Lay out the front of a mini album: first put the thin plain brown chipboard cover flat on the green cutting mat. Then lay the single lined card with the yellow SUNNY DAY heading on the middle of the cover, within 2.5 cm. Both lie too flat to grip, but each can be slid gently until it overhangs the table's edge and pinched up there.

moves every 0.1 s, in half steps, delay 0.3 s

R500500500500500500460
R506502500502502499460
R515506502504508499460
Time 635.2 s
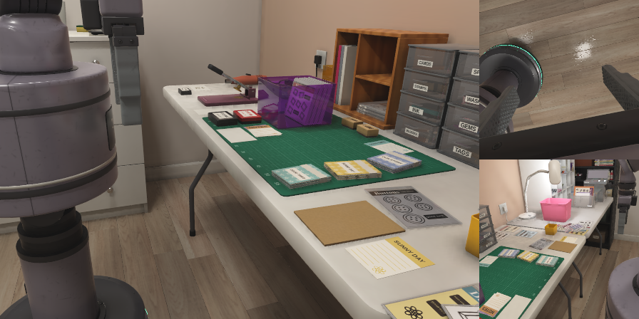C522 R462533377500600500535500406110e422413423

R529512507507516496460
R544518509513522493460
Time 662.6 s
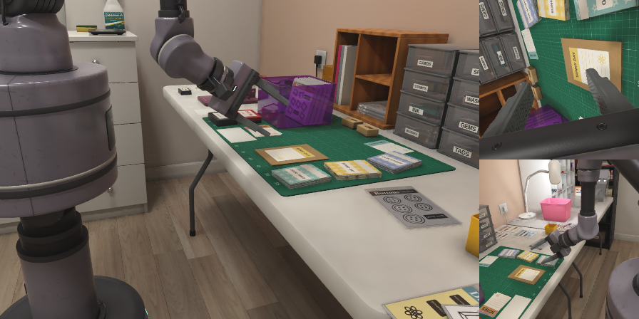C522 R523554455575555536450583476070e460438434

hold
hold
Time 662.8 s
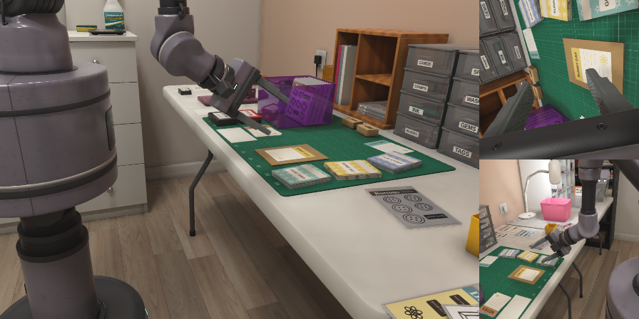C522 R524554455575555536450583476070e460437434

hold
hold
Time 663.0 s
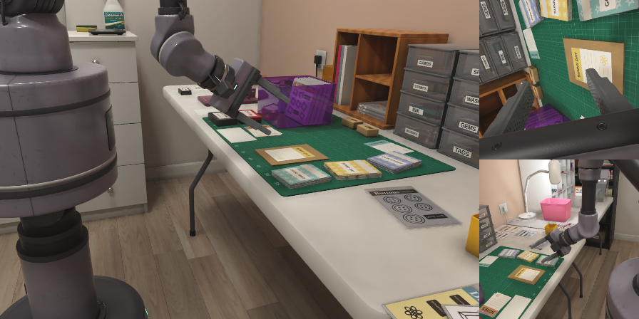C522 R524554455575555536450584476070e460437434

hold
hold
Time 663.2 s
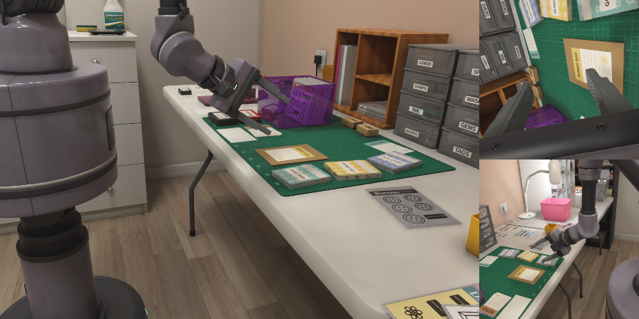C522 R524554455575555536450584476070e460438434

hold
hold
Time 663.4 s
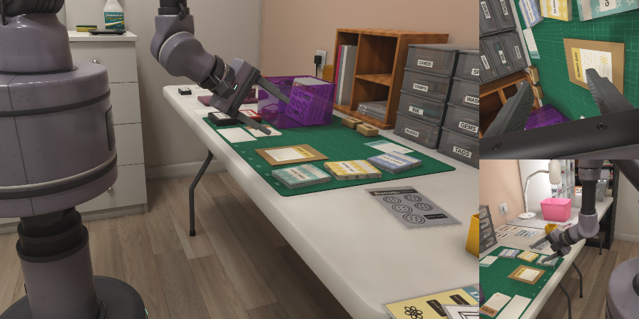C522 R524554455575555536450584476070e460438434

done
